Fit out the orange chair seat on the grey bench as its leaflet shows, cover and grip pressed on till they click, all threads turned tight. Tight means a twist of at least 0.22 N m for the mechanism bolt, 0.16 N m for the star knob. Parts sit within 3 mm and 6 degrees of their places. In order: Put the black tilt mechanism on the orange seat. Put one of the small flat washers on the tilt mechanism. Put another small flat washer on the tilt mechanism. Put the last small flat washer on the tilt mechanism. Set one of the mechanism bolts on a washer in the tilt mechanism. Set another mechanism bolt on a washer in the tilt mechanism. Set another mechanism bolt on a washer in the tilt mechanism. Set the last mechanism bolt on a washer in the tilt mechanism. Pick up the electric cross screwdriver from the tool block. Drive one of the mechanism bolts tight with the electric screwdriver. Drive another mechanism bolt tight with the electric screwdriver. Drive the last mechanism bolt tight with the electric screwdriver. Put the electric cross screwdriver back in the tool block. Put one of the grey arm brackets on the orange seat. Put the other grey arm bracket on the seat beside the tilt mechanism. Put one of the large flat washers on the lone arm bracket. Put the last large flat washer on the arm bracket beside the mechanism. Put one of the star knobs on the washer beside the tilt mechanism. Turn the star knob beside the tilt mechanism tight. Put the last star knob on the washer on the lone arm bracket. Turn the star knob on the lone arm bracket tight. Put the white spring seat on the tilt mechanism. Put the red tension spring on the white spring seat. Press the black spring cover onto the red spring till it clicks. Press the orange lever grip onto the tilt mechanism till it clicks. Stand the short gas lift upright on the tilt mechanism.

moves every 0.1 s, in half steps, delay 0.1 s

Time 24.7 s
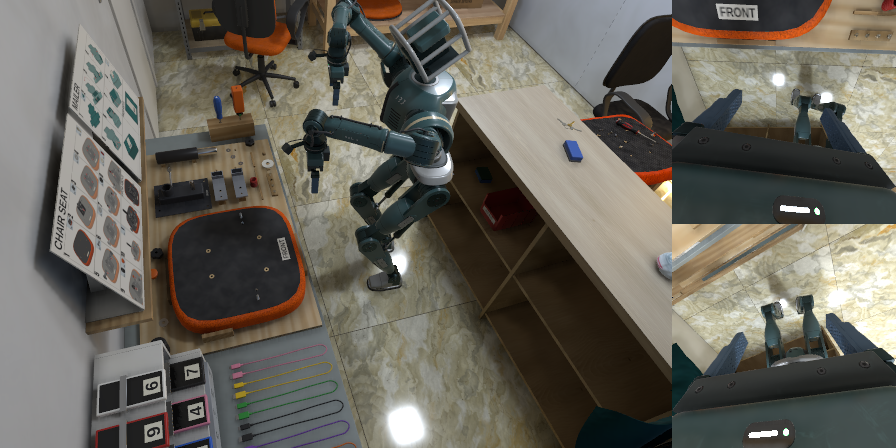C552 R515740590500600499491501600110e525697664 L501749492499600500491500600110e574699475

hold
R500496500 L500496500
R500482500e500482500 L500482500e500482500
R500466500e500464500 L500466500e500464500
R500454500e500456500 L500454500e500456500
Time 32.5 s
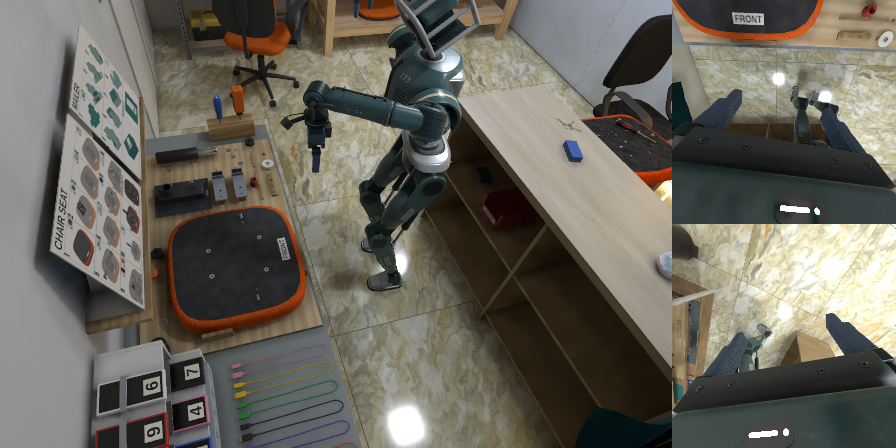C552 R554751777499600501561500579110e606709723 L501727492499600500491500600110e574676475

R528494512498524498500
R521496509500518498500
R513498507500512498500
R507500504
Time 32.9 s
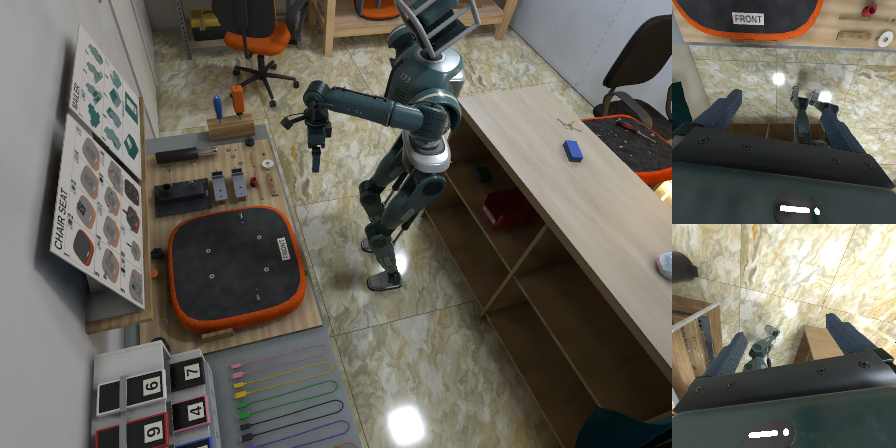C552 R561750780500600500575500566110e608708723 L501727492499600500491500600110e574676475

hold
hold
hold
B502501503
B506504510
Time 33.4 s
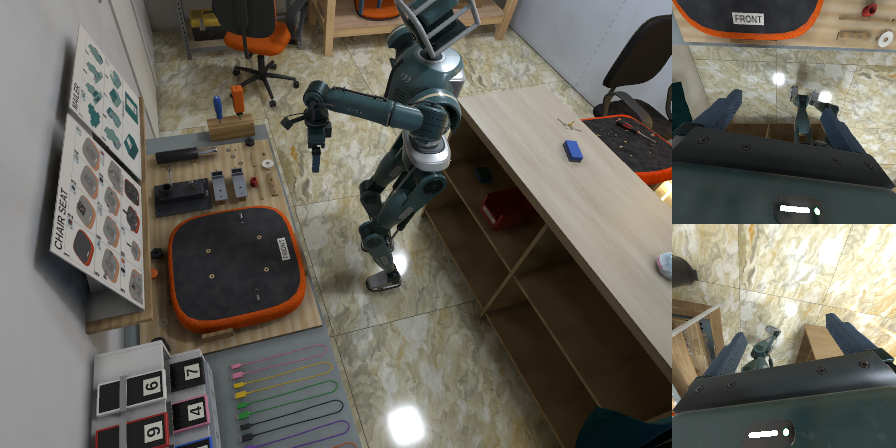C552 R562750780501600500577499564110e608708723 L501727492499600500491500600110e574676475

B512508520
B517512529
B521515536
B526519543
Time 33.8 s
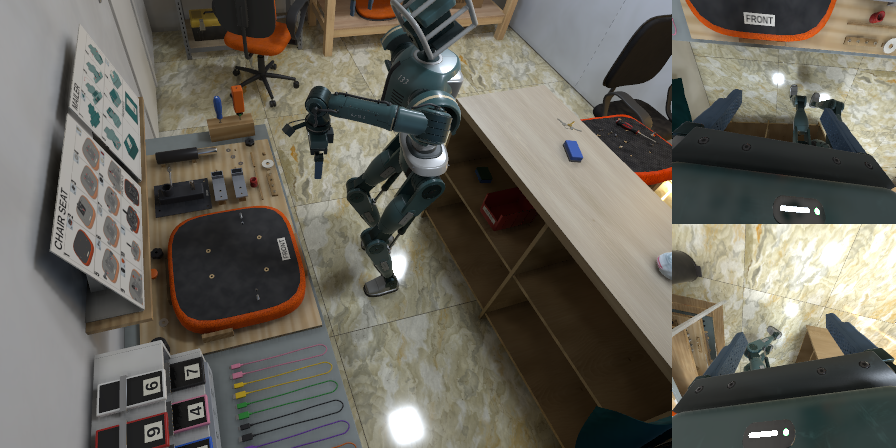C552 R547750774501600500573499568110e596708719 L502726483499600500486500599110e576676470

B530522552
B533525558
B537527564
B540530568
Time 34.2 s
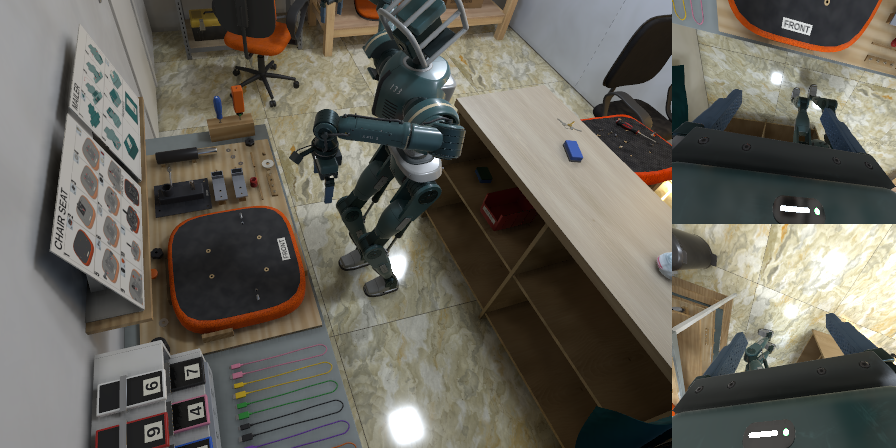C552 R509750753501600500562499579110e566708706 L508727458499600500471500596110e584676456

B542532573
B543533576
B545535580
B545536581
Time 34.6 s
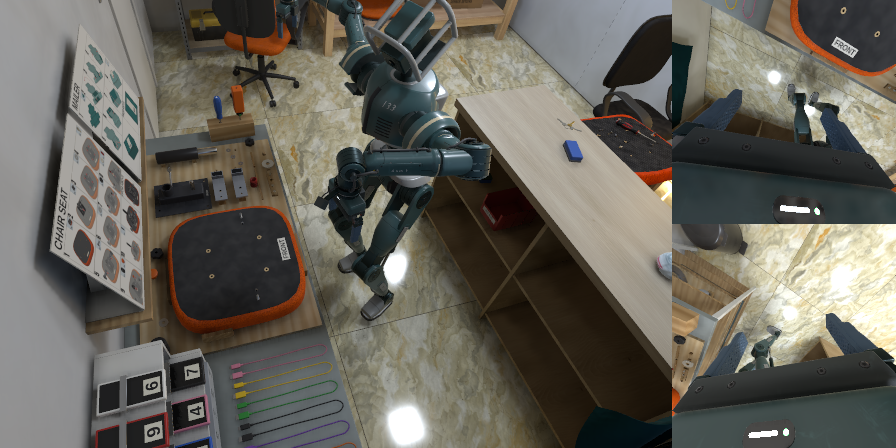C552 R460750712501600501543499590110e526708678 L524727424499600500451500587110e598676439

B546536581
R502498500 B546535580
B545535580
B544534578
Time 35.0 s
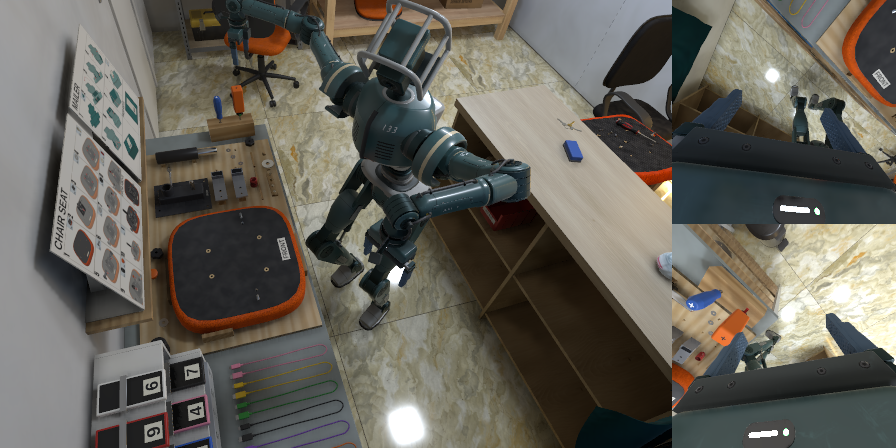C552 R417750654500600501519499598110e489708638 L551727391499600500431500572110e619676424

B543533575
B541531571
B537528565
B534525560
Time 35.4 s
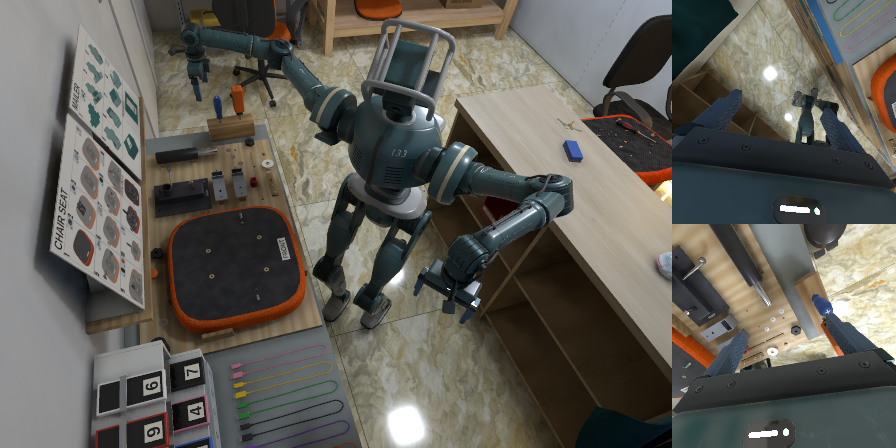C552 R392750593500600501496499600110e465708594 L581727367499600500416500554110e640676415

B531523553
B527520547
B522516539
B518513532
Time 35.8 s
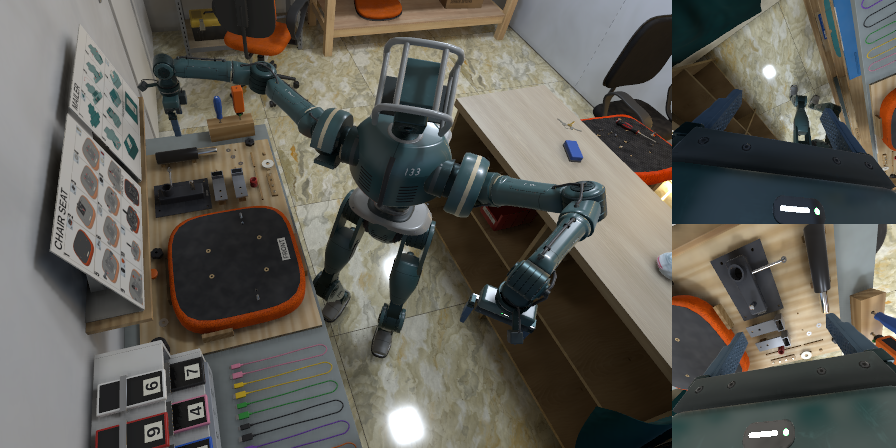C552 R382750546500600501480499598110e455708559 L607727355499600500408500540110e657676411

B513509522
B509505514
hold
hold
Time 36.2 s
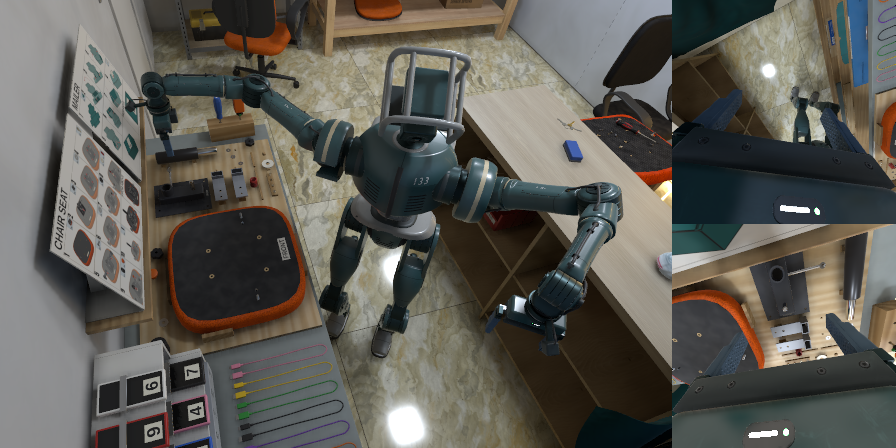C552 R381749525500600501473499596110e452708543 L619727351499600499405500533110e665676411

hold
hold
hold
R505520497500500500475
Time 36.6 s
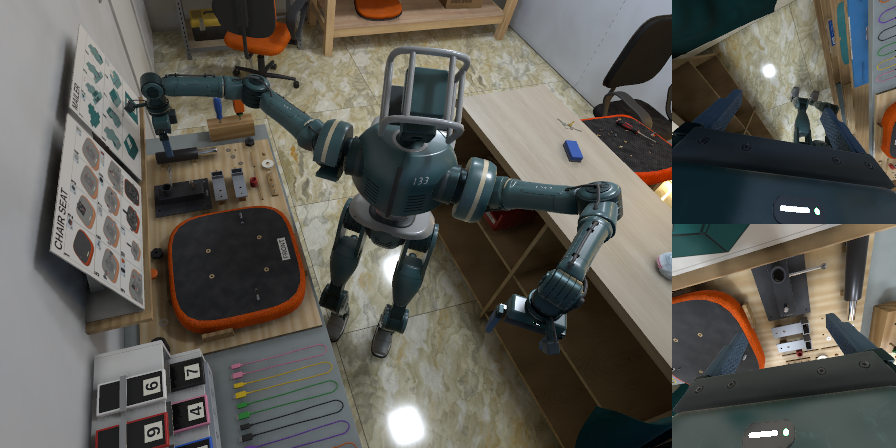C552 R380750525500600501473499596110e452708543 L619727351500600499405500533110e664676411

R511542496
R513570497
R511592496500498498500
R509606498
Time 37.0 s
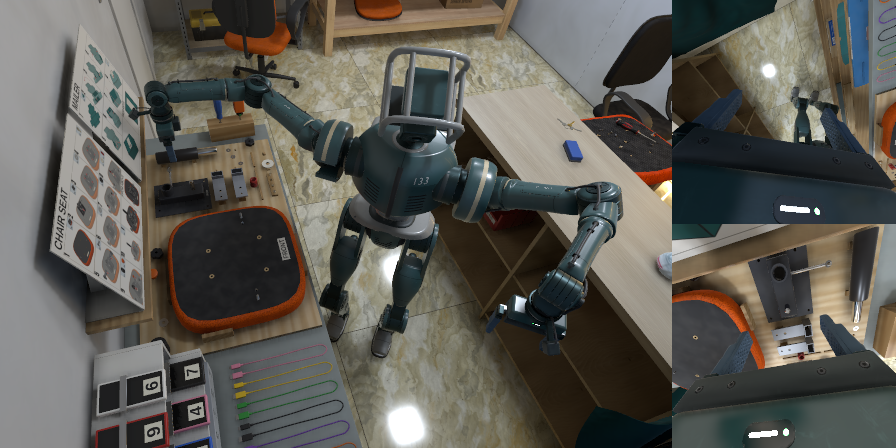C552 R382759524500600501473499596090e454710545 L619727351500600499405500533110e664676411

R507614497
R505610497
R502598498
R500572500
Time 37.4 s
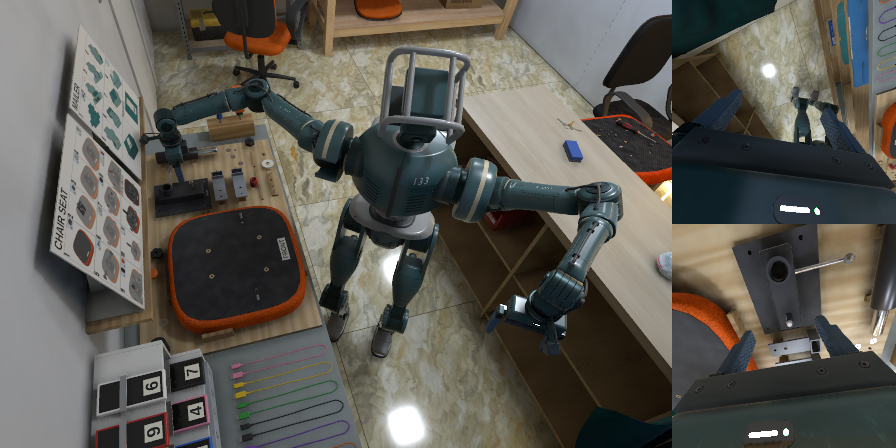C552 R384783524501600501472499596085e453714546 L619727351500600499405500533110e664676411

R498550500
R500524500
hold
hold
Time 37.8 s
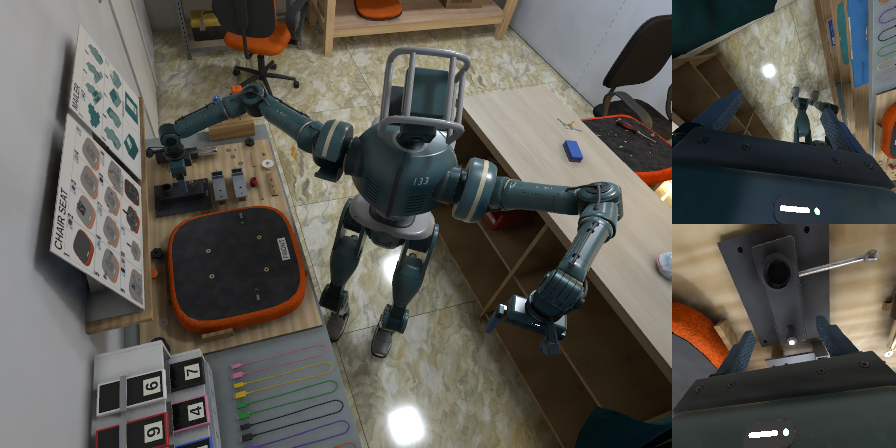C552 R384794524501600501472499596085e452717544 L619727351500600499405500533110e664676411

hold
R500518502
R499538504
R499554506e491520492
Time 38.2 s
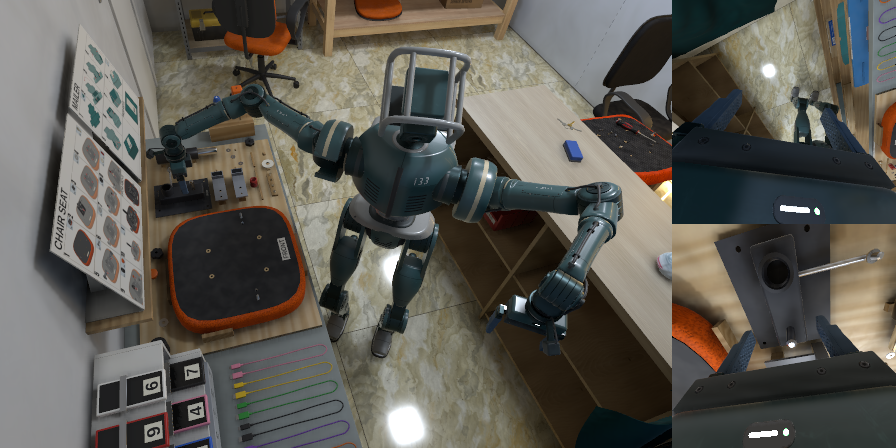C552 R384797524501600501472499596085e451717544 L619727351500600499405500533110e664676411

R499560506
R499552506
R499540504502500502500
R499528504
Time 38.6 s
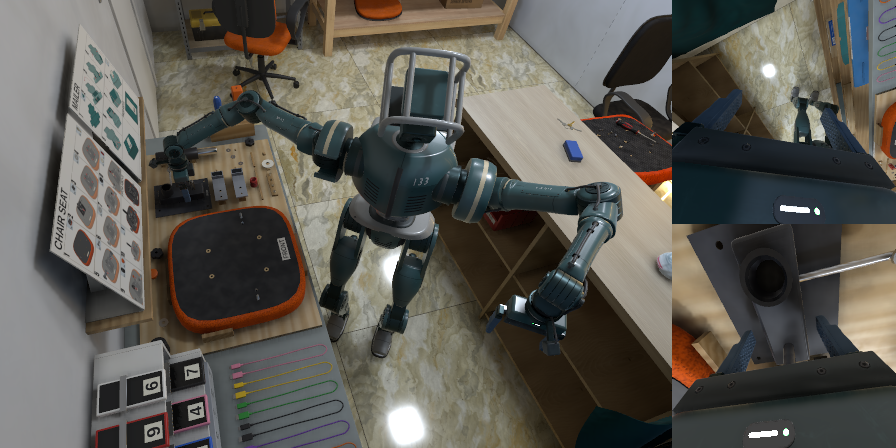C552 R384809526501600502472499596085e449721541 L619727351500600499405500533110e664676411

R500520500
R500512500
hold
hold
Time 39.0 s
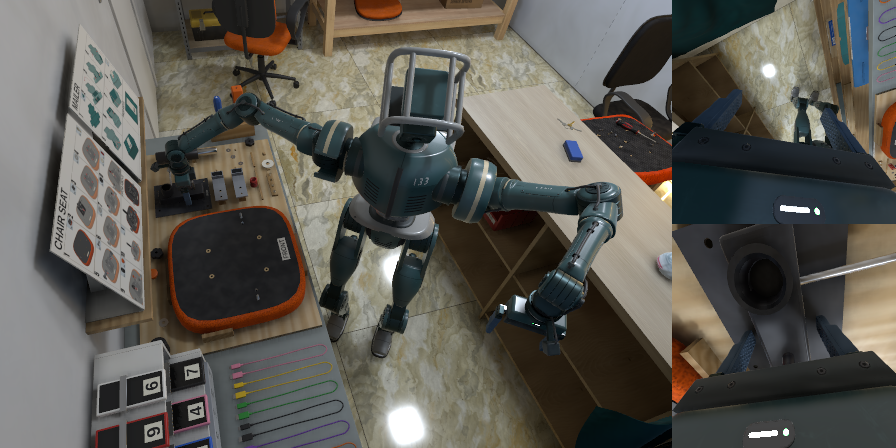C552 R384813526500600502472498596085e448722539 L619727351500600499405500533110e664676411

R502498500500500500460
R502500500500500500460
R500500500500500500460
R500500500500500500460
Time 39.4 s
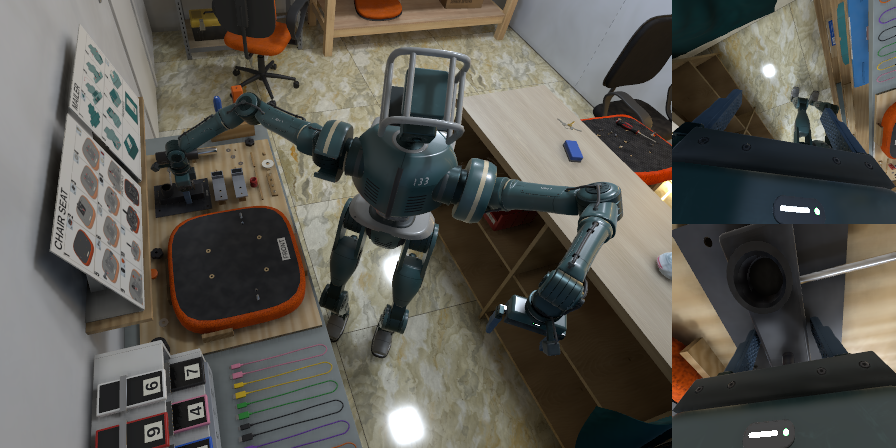C552 R384813526500600502472498596065e448722539 L619727351500600499405500533110e664676411

R500500500500500500460
R500500500500500500490
R500500500500500500490
R500500500500500500490
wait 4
R500494500
R500484500
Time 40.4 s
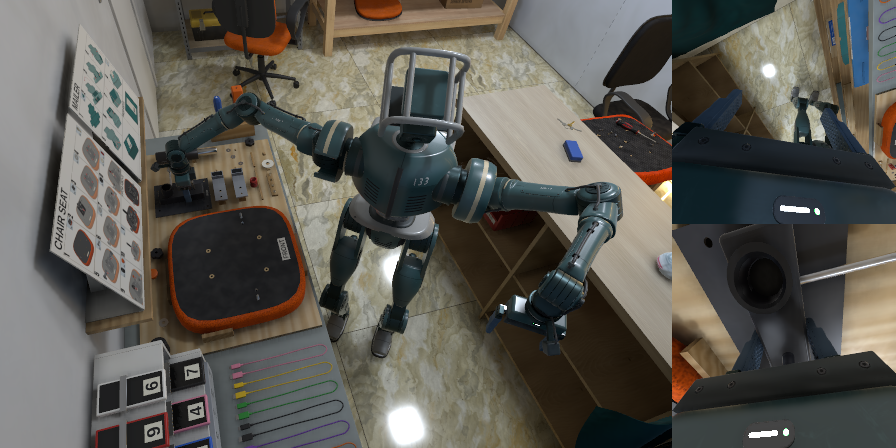C552 R384813526500600502472498596056e448722539 L619727351500600499405500533110e664676411

R500466500
R498444498
R500420498
R503410497
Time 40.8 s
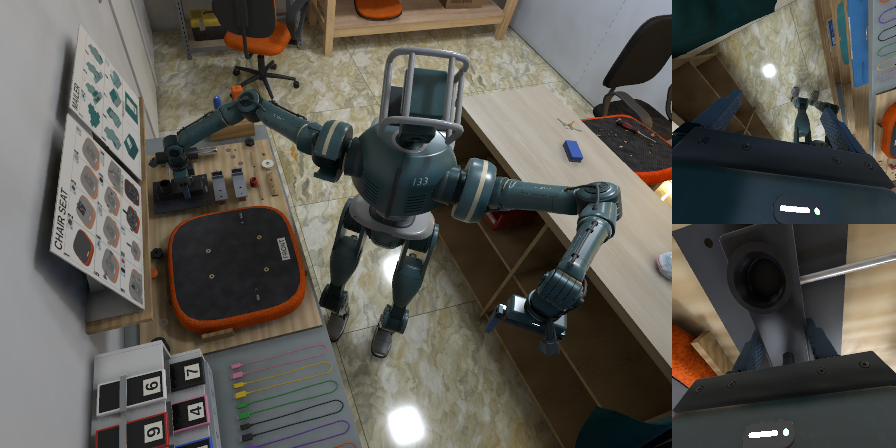C552 R384805526501600502471498596056e449720541 L618726351500600499405500533110e664676411

R516418485
R530430466
R551450445
R566470430e524490524
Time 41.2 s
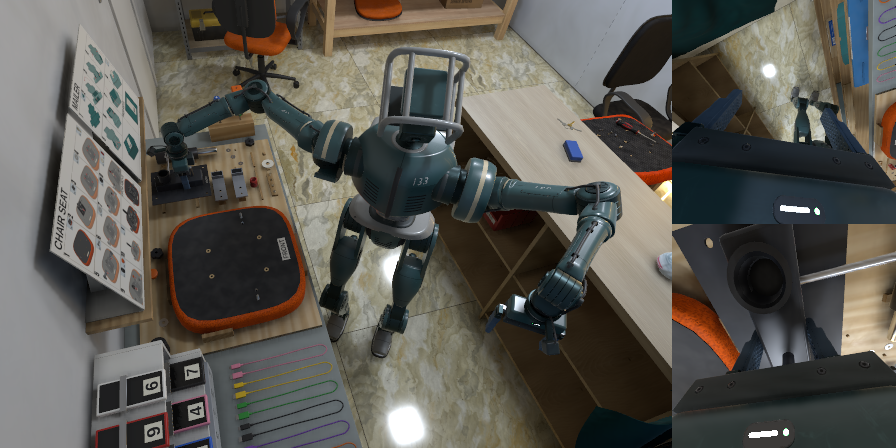C552 R388790521500600502472498596056e454715546 L618726351500600499405500533110e664676411

R572482423
R572484422
R574486422
R575486420
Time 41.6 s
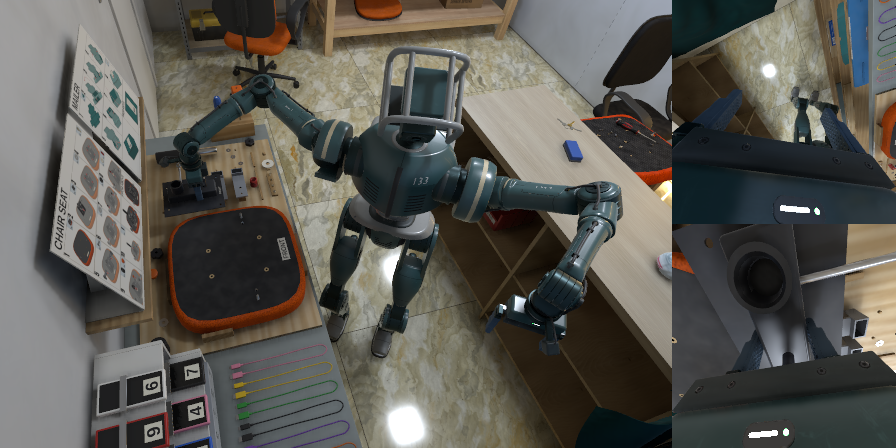C552 R404787504500600502472498596056e458712550 L618727351500600499405500533110e664676411

R572486422e495500495
R572488422e488508489
R572486422
R572486422
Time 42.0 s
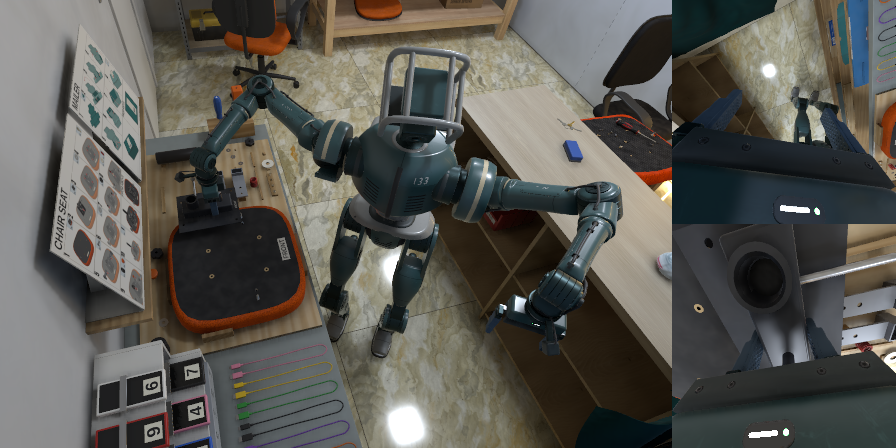C552 R419786487500600502472498596056e457712549 L618726351500600499405500533110e664676411

R574488422
R574490424
R571496425
R566500430e462520449
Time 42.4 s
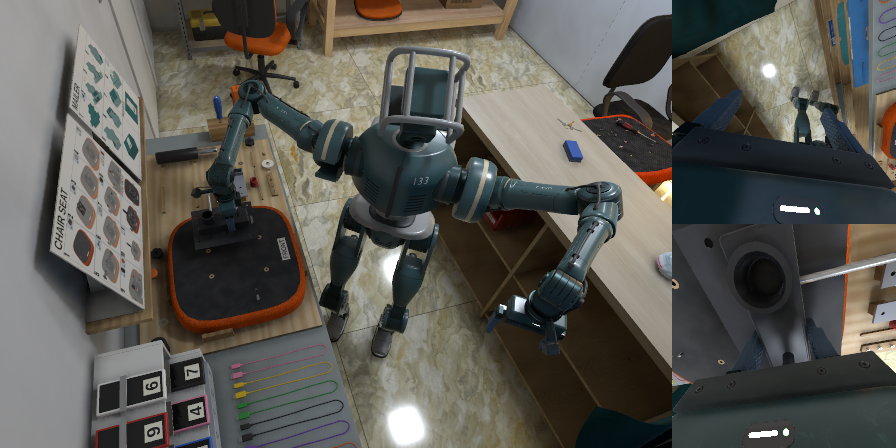C552 R435785470500600502472498596056e450713542 L618727351500600499405500533110e665676411

R548508447
R529512469
R513508486
R503498497
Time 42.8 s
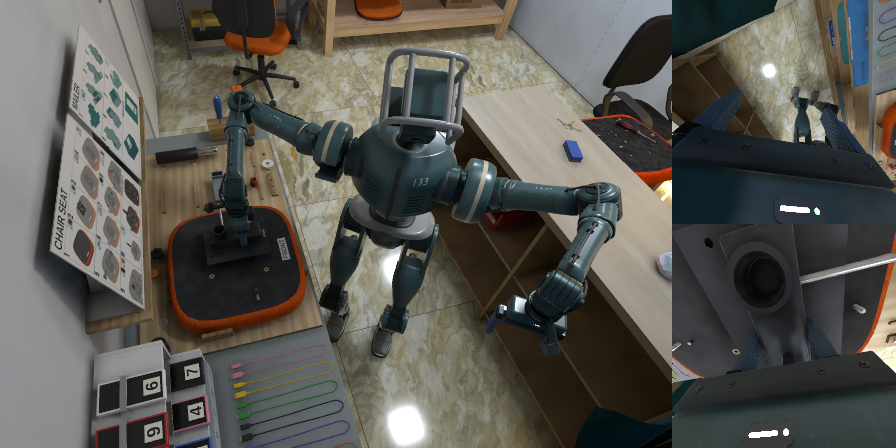C552 R445789460500600502472498596056e444716533 L618727351500600499405500533110e664677411

hold
hold
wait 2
R501500484499500504500
R502510470
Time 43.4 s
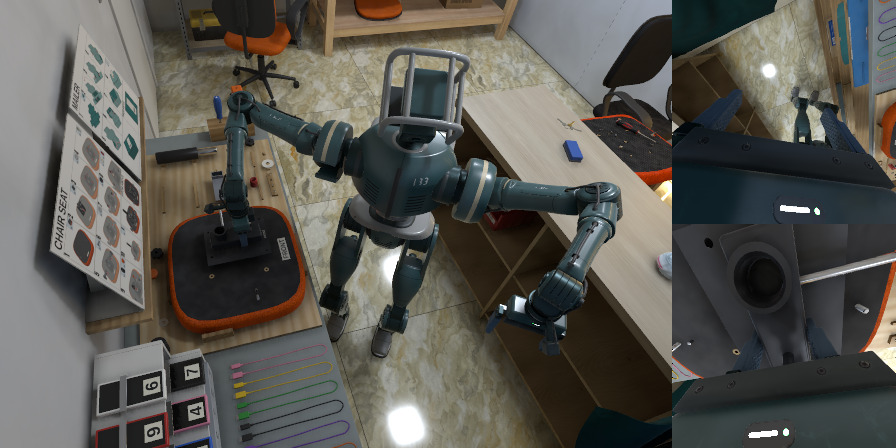C552 R445789460500600501472499596056e443716532 L618727351500600499405500533110e664677411

R502514462
R502514464
R504512464
R503512466
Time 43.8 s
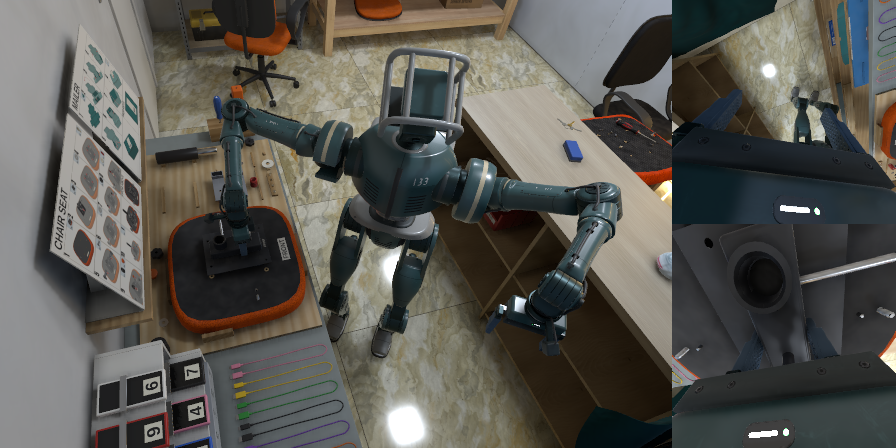C552 R445793453499600502472498596056e439718524 L618727351500600499405500533110e664677411

R501508478
R499504494
R502502502
R502502500
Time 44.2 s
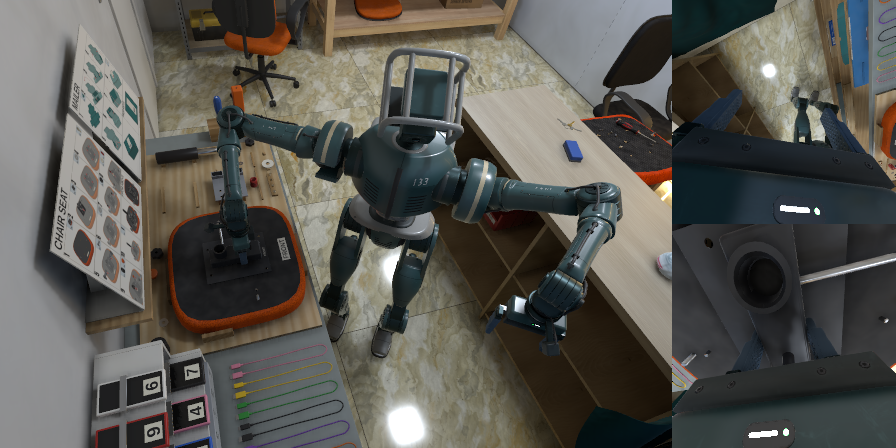C552 R445797448499600501472498596056e437720519 L618727351500600499405500533110e664677411

hold
R500496500
hold
hold
R500502500500500500516
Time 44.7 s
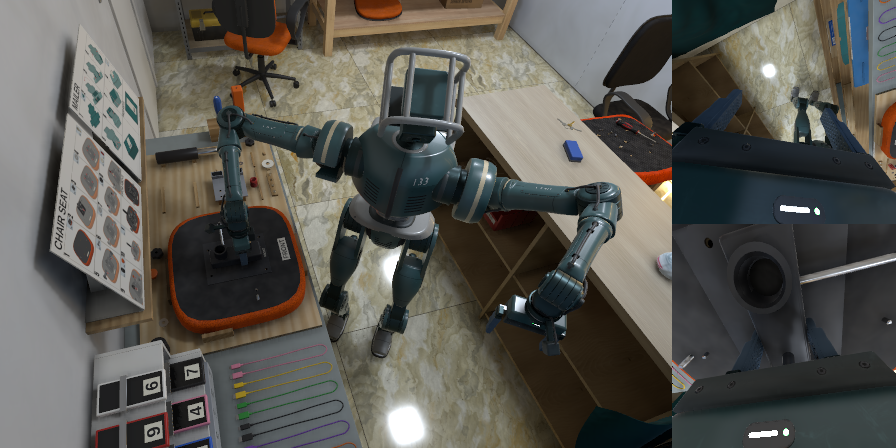C552 R445798448499600501472499596056e437720518 L619727351500600499405500533110e664676411

hold
hold
R502500502
R502490502
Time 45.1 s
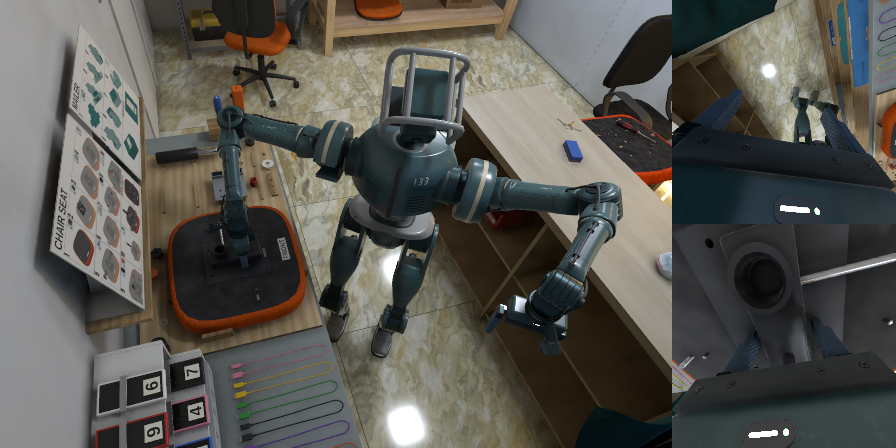C552 R445798448499600501472499596072e437720518 L619727351500600499405500533110e664676411

R500470500
R500446500
R500426500
R489424494499498504500
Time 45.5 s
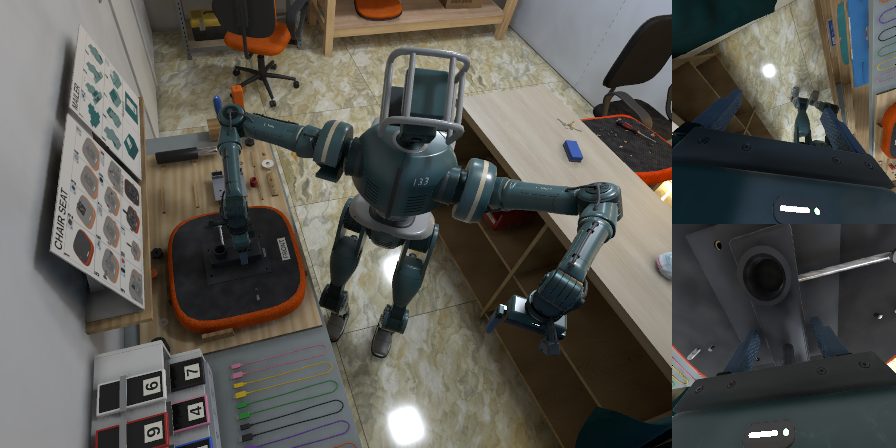C552 R445791448499600501472499596072e438719520 L619727351500600499405500533110e664677411

R470436479496494509500
R441456459492490517462
R415476439491484525500
R401490429487482530500
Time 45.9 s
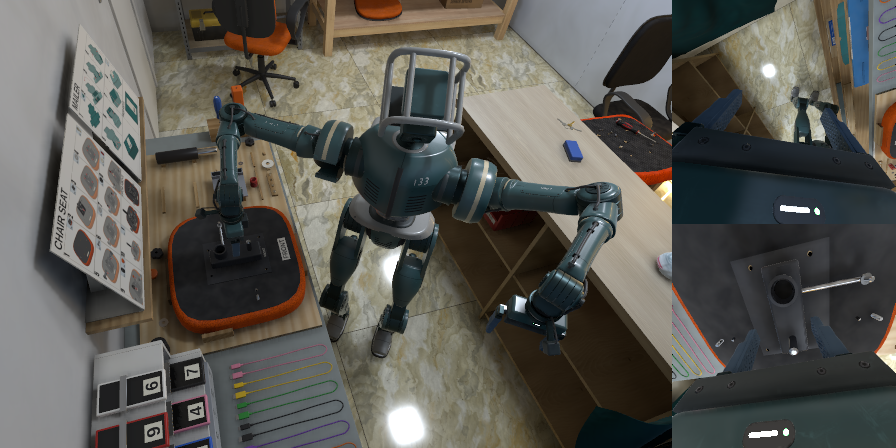C552 R439778443492600497468500595072e437719519 L619727351500600499405500533110e664677411

R395498428487482532500
R394510432488482528500
R393524436489484524500e488508461
R399542445489488520500e490508459
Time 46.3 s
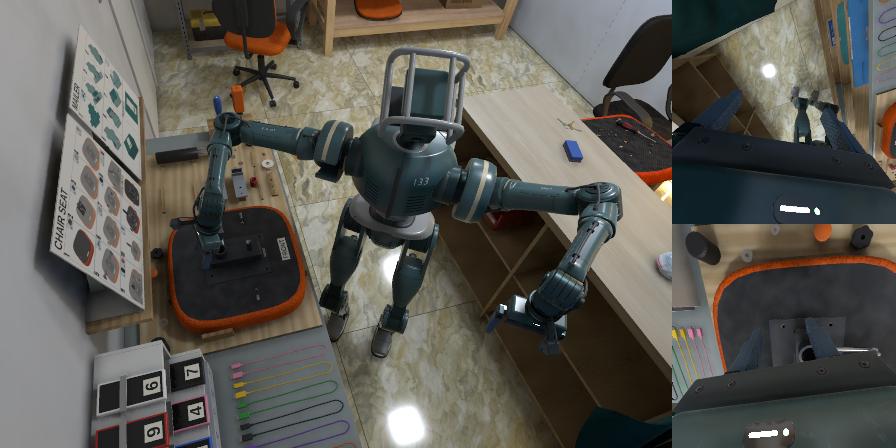C552 R416777428472595486455500589054e435721510 L619727351500600499405500533110e664677411

R404556453492492517500e493512456
R412566463496494511500
R422572471
R439564481497498503500
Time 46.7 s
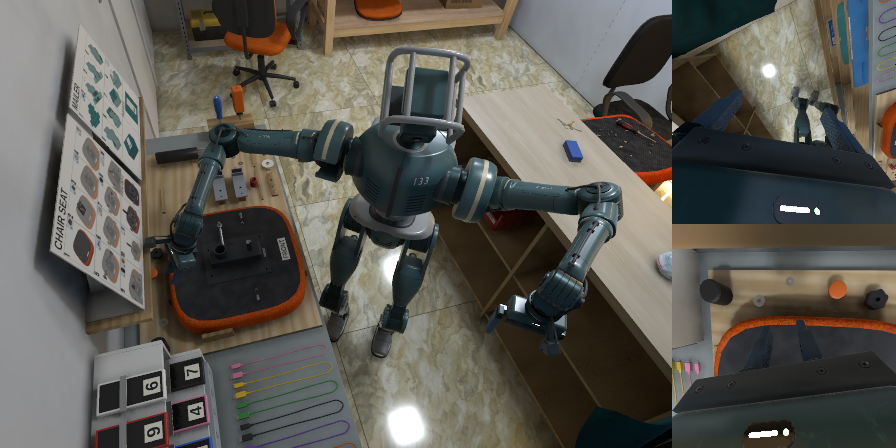C552 R396788418463591480449498586034e433724500 L619727351500600499405500533110e664676411

R456548486
R473530494
R490514498
hold
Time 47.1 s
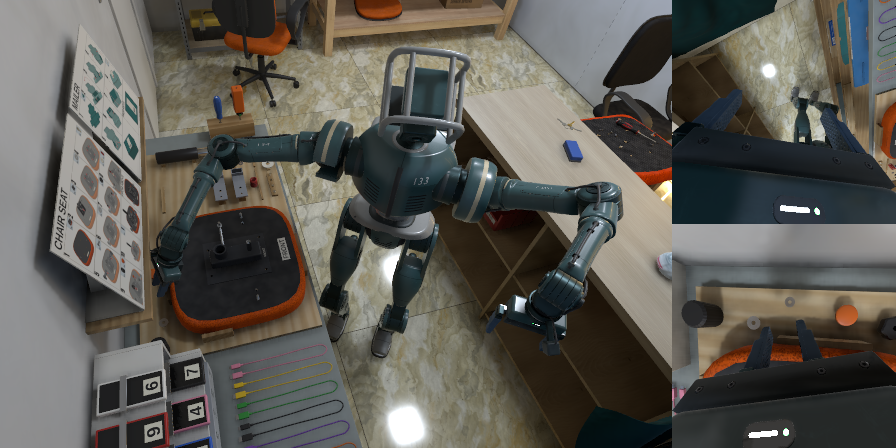C552 R385799415462590479448498585034e433728493 L619727351500600499405500533110e664676411

hold
hold
R486514497496500509500
R475530495491500514500
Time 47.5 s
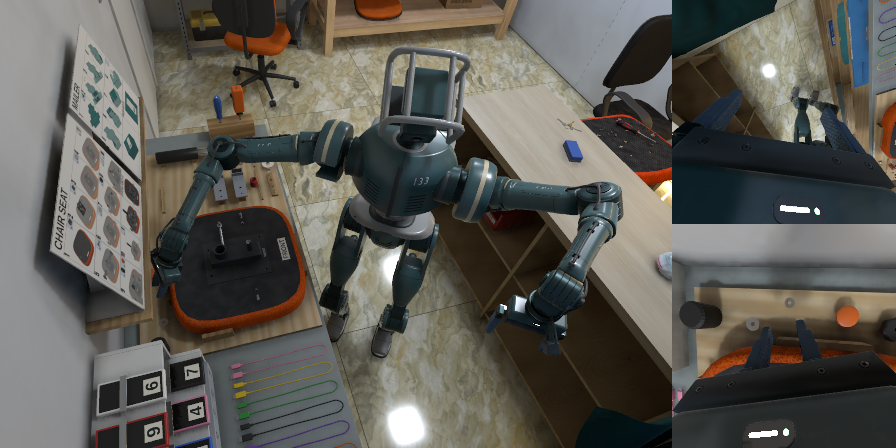C552 R385799415462590478448498585034e433728493 L619727351500600499405500533110e664676411

R472544496
R474550498500500500500
R470550496506500493500
R469544491507500487500
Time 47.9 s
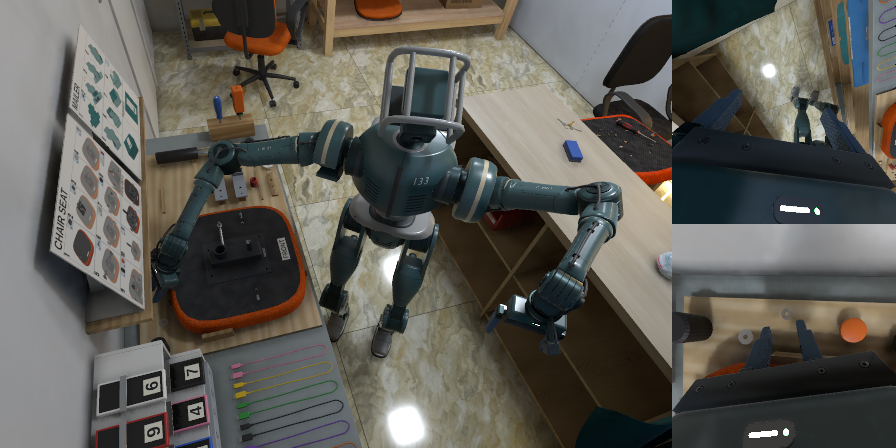C552 R380808414457587475448498585034e434732490 L619727351500600499405500533110e664676411

R474532488504500491500
R480522489
R483516492
R487514493
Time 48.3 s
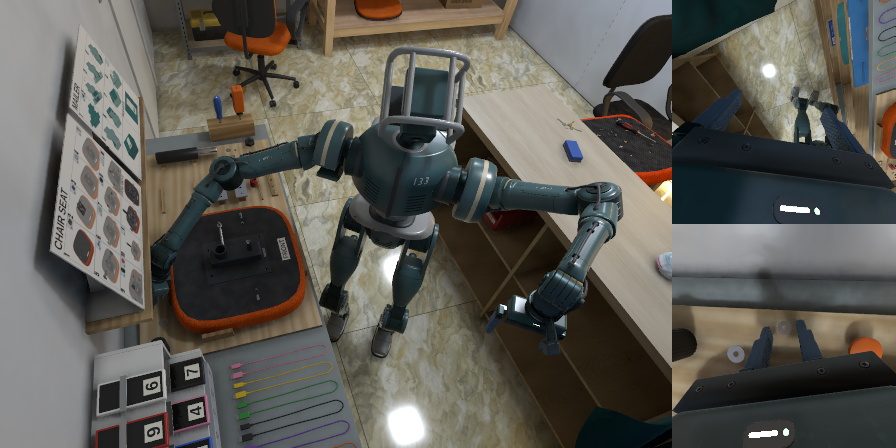C552 R374815412462590478448499585034e436737479 L619727351500600499405500533110e664676411

R493508494
R497508497500500500466
hold
hold
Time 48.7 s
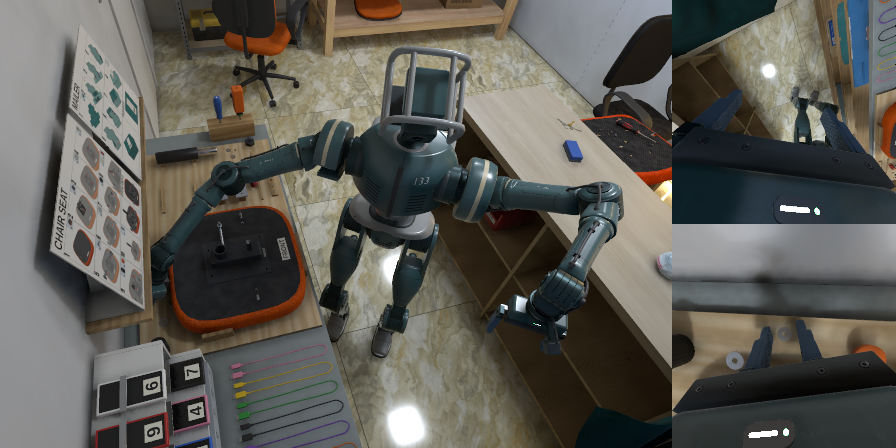C552 R372816411462590479448498586029e437739476 L619727351500600499405500533110e664676411

hold
hold
hold
hold
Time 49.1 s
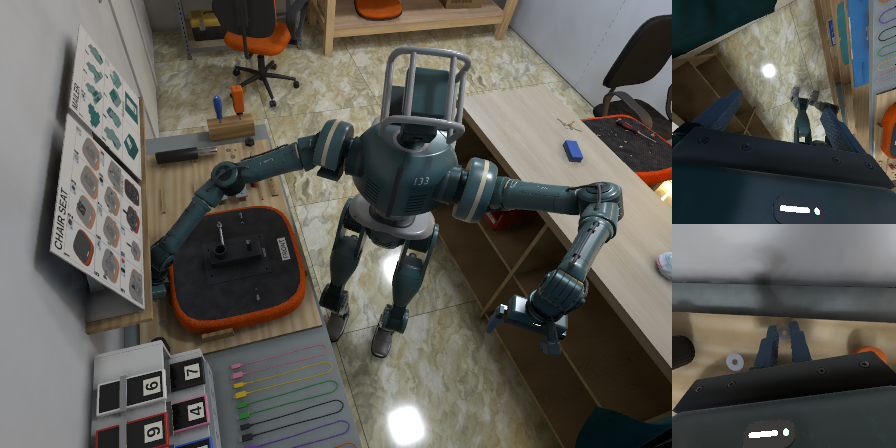C552 R372816411462590479448498586017e437739476 L619727351500600499405500533110e664676411

hold
R505500503500500500506
R511494506
R516484510e489478524
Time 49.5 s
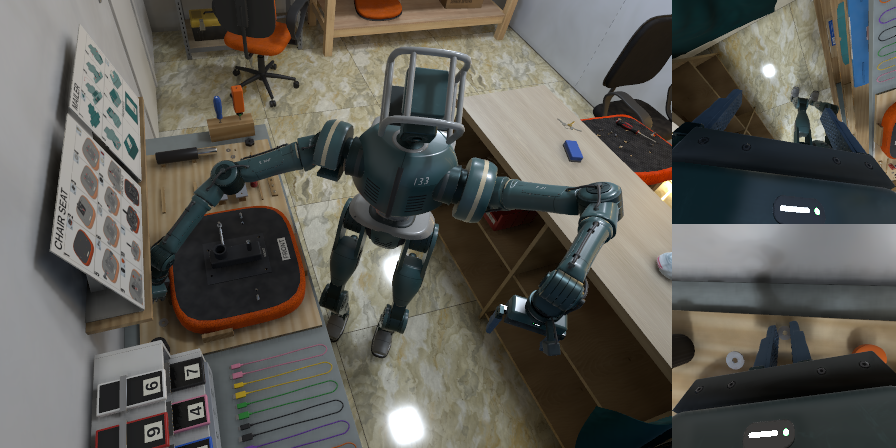C552 R373816411461590479448498585017e437738477 L619727351500600499405500533110e664676411

R524476513
R528470514497500505500
R527466510493500513500
R516462501490500518500
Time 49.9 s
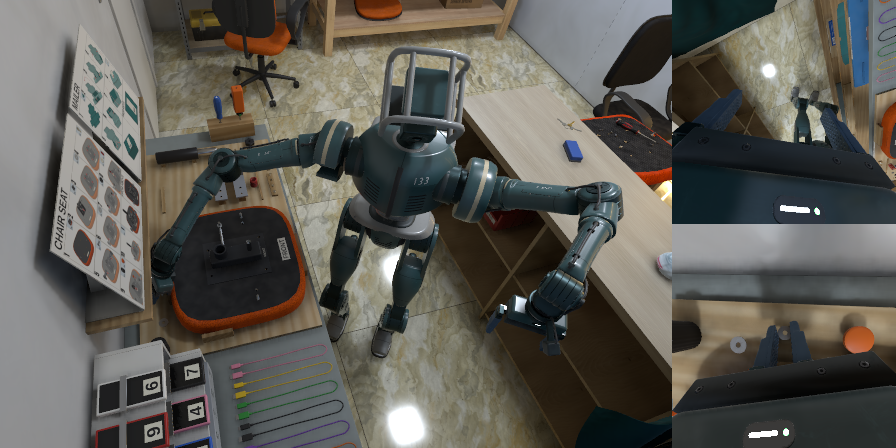C552 R378811414459588477448498586018e435733485 L619727351500600499405500533110e664676411

R506460493488500520500
R502462492491500512500
R501468496
R500482500
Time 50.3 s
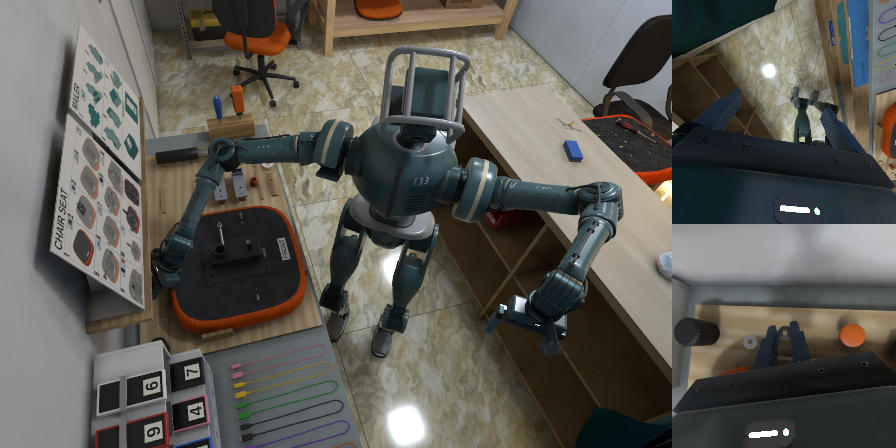C552 R379802413449581471448498586018e434730493 L619727351500600499405500533110e664676411

hold
hold
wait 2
B500500499
B499500492
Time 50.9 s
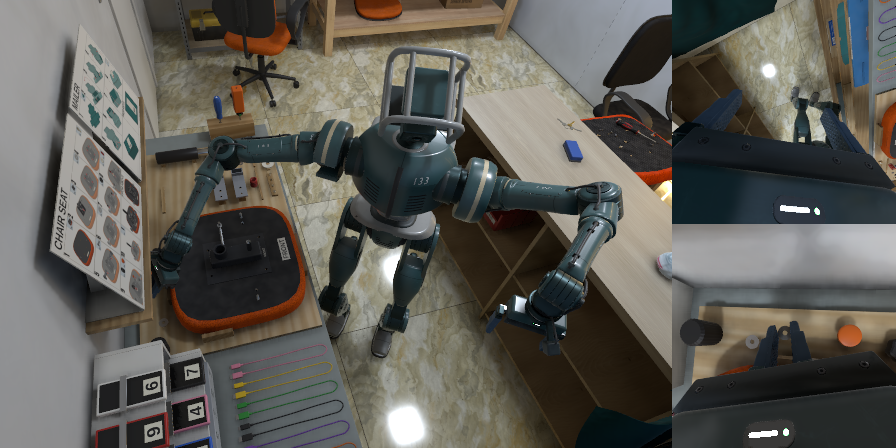C552 R379801413449581471448498586018e434729493 L619727351500600499405500533110e664676411

B498499480
B497498465
B496498452
B495498442
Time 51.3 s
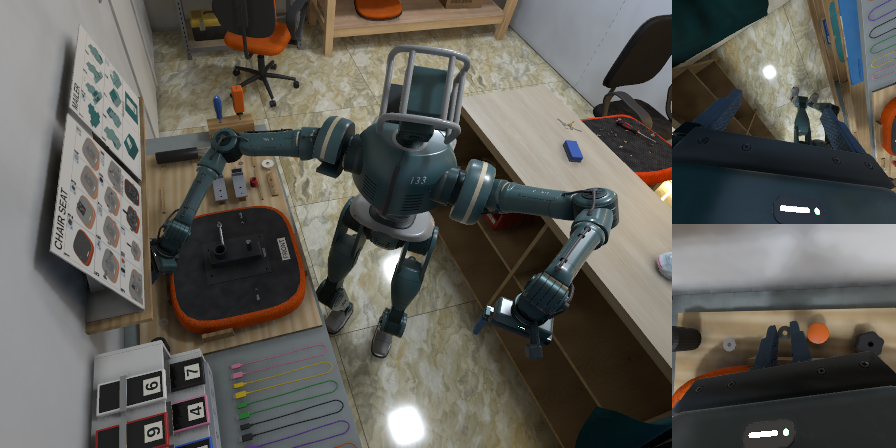C552 R374801429447581475455498589018e434729502 L608727348500600499408500540110e660676406

B495498434
B494498429
B494498428
B494498429
